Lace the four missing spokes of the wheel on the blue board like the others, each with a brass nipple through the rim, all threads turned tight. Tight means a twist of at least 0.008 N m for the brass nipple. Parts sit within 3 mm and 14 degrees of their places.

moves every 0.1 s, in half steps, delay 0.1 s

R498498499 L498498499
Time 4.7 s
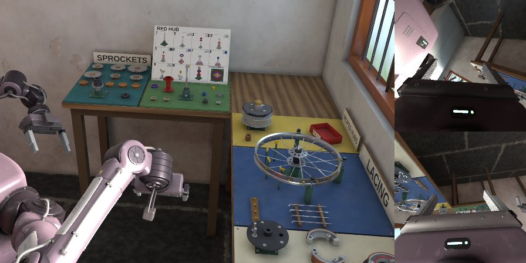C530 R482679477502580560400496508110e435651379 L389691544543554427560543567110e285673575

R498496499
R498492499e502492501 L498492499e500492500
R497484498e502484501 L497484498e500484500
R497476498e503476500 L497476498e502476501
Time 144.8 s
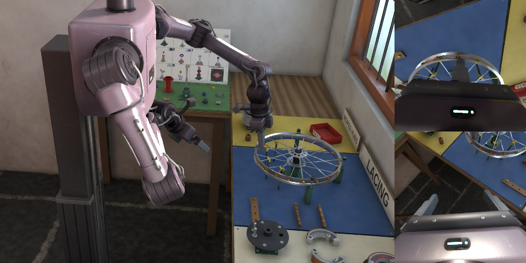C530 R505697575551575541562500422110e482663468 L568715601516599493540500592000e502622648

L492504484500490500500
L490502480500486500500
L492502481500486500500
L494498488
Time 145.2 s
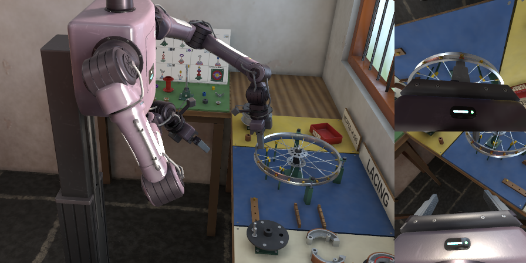C530 R505697574551575541562500422110e482663468 L567715598516599495532500595000e502623647

L496492495
L501492506500508500500
L505494519498518499500
L504500518498516499500
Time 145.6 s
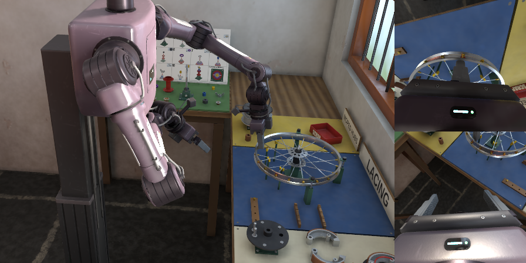C530 R506697574551575541562500422110e482663468 L568715599516598493538500593000e502622648

L501506506
L496508492500496500500
L494504485503490500500
L490502480500486500500
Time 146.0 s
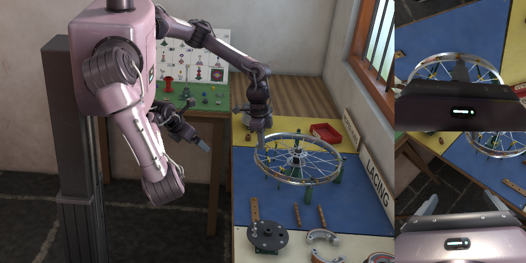C530 R505697575551575541562500422110e482662468 L568715599517598494536499593000e502622648

L490502480500486500500
L494498488
L496492495
L501492506500508500500
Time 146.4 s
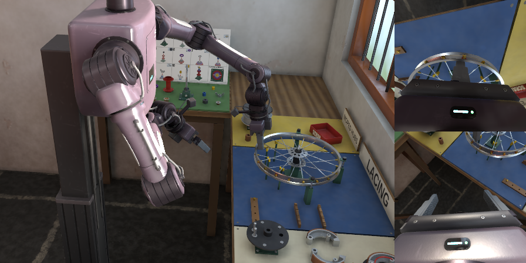C530 R506697574551575541562500422110e482663468 L567715597517598495531500595000e502623647

L505494519500518500500
L504500518500516500500
L501508506
L498508493500496500500
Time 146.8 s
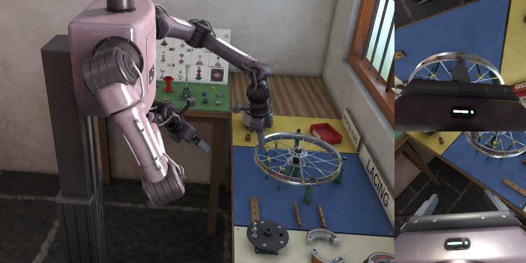C530 R505697575551575541562500422110e482663468 L568715601516598493540500592000e502622648

L494502485500490500500
L490502480500486500500
L490502480500486500500
L493498479500486500500
